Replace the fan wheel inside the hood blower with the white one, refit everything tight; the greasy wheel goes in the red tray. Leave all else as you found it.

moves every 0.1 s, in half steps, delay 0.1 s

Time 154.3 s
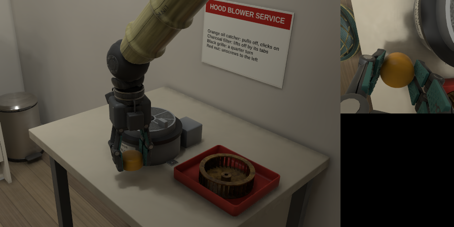C526 R481613430500600500592500538051e535470368

R507434539500490500500e493456499
R512446567500482500500
R517454589500476500500
R519462599498472499500
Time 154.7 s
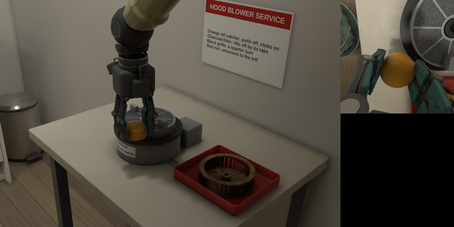C526 R483599441500600500588500547051e534460367

R519474599500470500500
R519488593500474500500
R518502582501478498500
R511518553501486498500
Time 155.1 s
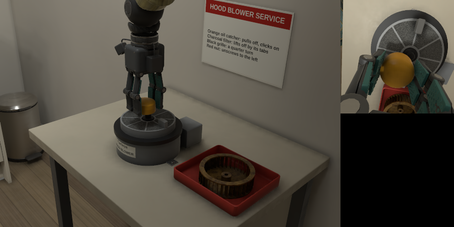C526 R488595462500600499577501564051e529459378

R503528521
R500520503
R498506499
hold
